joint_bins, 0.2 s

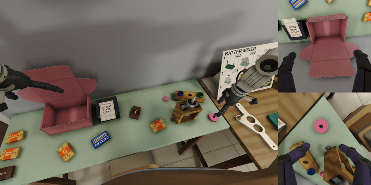R joints 93 74 -124 99 -55 -3 -22, 310 -493 123, 6 4 -100, -71 70 -2, 65, tips 0 -41 146, 0 40 146. L joints 118 37 -110 115 -72 0 73, 437 249 333, 34 -2 -94, 7 100 0, 126, tips 0 75 146, 0 -74 147. Torso joints 650. Base. Camera 87 -21 691, 59 -16 -80, -26 -97 0

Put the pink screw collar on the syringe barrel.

98 114 134 95 142 136 94 133 128 128 128 128 128 128 128 128 128 128 128 128 128 255 128 128 128 128 128 128 127 128 128 128
